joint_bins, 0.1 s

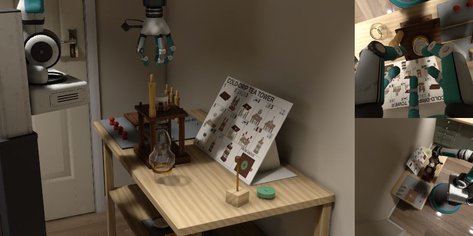R joints 25 -7 125 0 61 -32, 395 -159 373, 0 0 -100, 99 11 0, 57, tips 0 -36 146, 34 -12 146, 21 29 146, -21 29 146, -34 -11 146. Torso joints 682. Base. Camera -581 -1522 715, 59 75 -31, 79 -62 0

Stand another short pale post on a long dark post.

118 136 124 128 124 138 93 128 128 128 128 128 128 128 128 128 128 128 128 128 128 128 128 128 128 128
